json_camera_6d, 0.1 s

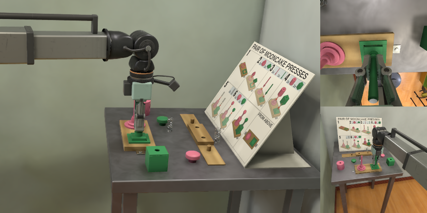R -59 51 1195, -6 94 34, 15 34 -93, 10. Camera 512, 7 -94 -33
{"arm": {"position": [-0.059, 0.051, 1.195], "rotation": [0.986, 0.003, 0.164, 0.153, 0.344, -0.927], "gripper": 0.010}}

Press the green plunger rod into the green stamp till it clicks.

{"arm": {"position": [-0.059, 0.063, 1.199], "rotation": [0.986, 0.007, 0.165, 0.153, 0.343, -0.927], "gripper": 0.000}}
